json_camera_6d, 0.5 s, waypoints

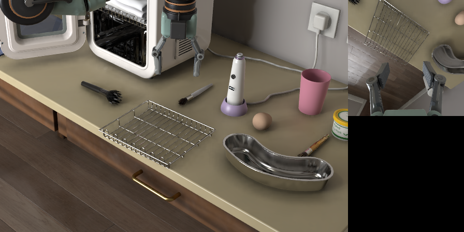R 7 -100 1245, -3 85 53, 100 6 -3, 69. Camera 778, 4 -84 -54
{"arm": {"position": [0.007, -0.100, 1.245], "rotation": [0.061, -0.528, 0.847, 0.998, 0.061, -0.034], "gripper": 0.069}}

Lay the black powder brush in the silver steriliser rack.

{"arm": {"position": [-0.088, -0.118, 1.352], "rotation": [-0.361, -0.512, 0.779, 0.932, -0.161, 0.325], "gripper": 0.059}}
